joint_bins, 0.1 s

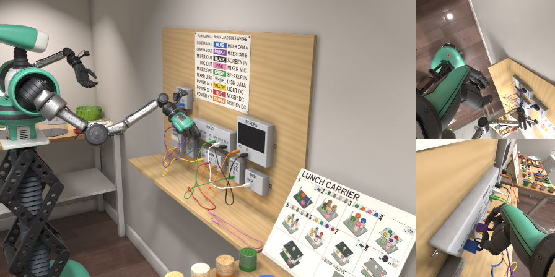R joints 43 21 -4 75 -13 -86 90, 636 -443 218, 50 4 -86, 3 -100 -3, 8, tips 14 31 107, 18 61 110, 6 45 62, -10 44 56, -23 42 51. L joints -21 83 44 120 117 -75 134, 405 253 408, 35 -91 -21, -10 -25 96, 20, tips 15 -29 124, 21 -64 125, 4 -65 125, -12 -65 122, -28 -67 109. Torso joints 389. Base. Camera -285 -2025 737, 51 82 -28, 85 -53 1

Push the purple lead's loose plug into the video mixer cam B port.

129 128 128 126 129 128 128 0 128 128 128 128 128 128 128 128 128 128 128 128 128 128 128 128 129 128 128 128 128 128 54 128 128 128 128 128 128 128 128 128 128 128 128 128 128 128 128 128 128 128
